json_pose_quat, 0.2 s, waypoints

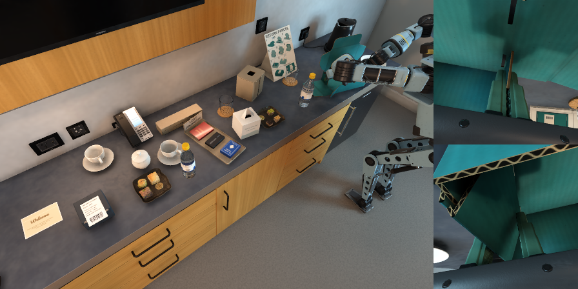R 529 -5 46, 54 -8 -84, 17 99 1, 28. L 575 210 41, 52 -14 -84, 24 97 -1, 2. Base. Camera -323 1529 1082, 56 -32 -76, -49 -87 0
{"right": {"position": [0.529, -0.005, 0.046], "rotation": [0.283, 0.083, 0.955, -0.019], "gripper": 0.028}, "left": {"position": [0.575, 0.210, 0.041], "rotation": [0.277, 0.112, 0.953, -0.039], "gripper": 0.002}, "base": [0.000, 0.000, 0.000]}

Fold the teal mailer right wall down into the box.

{"right": {"position": [0.529, -0.009, 0.045], "rotation": [0.284, 0.085, 0.955, -0.029], "gripper": 0.019}, "left": {"position": [0.576, 0.212, 0.040], "rotation": [0.278, 0.106, 0.954, -0.038], "gripper": 0.000}}
